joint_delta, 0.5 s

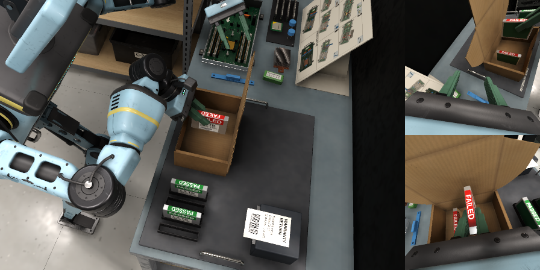R joints 125 14 -81 107 -131 98 85, 568 3 159, 73 1 -68, 1 -100 0, 15. L joints 94 49 -27 103 -98 81 -40, 602 260 216, 56 -54 -62, -82 -33 -46, 56. Torso joints 343. Base. Camera 639 -531 942, -7 52 -85, 97 23 6

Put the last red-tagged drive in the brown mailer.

R461503468513455482523485 L500500500500500500500500 B500500500
